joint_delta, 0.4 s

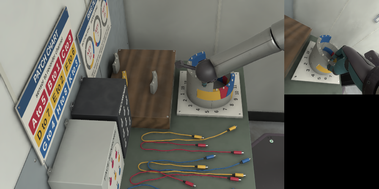R joints -60 52 -46 97 -5 67 128, 469 68 85, 5 -16 -99, -25 -96 15, 3, tips 16 34 124, 16 60 125, 7 45 63, -10 43 56, -22 41 51. Torso joints 704. Base. Camera 522 1101 1064, 13 -69 -71, -99 -12 -7

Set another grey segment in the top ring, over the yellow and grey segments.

R501504503499503496501497t501503499i500497500m500500500r500500500l501499501 B500500500
